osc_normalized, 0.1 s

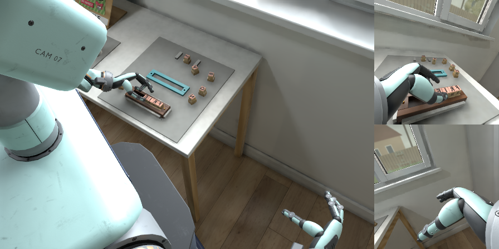R 388 -210 164, 24 87 -43, 97 -23 6, 81, tips 13 -10 103, 18 89 104, 3 90 105. L 282 353 48, 33 -77 -55, -92 -39 -1, 17, tips 13 -19 104, 13 -60 106, 5 -36 62. Base. Camera 85 -278 832, 26 49 -84, 84 -54 -6

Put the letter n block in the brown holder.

[0.000, 0.000, 0.000, 0.000, 0.000, 0.000, -1.00, 0.000, 0.000, 0.000, 0.000, 0.000, 0.000, 0.000, 0.000, 0.000, 0.097, -0.042, 0.012, 0.025, 0.000, -0.051, 0.58, 0.000, 0.000, 0.000, 0.000, 0.000, 0.000, 0.000, 0.000, 0.000, 0.000, 0.000, 0.000]
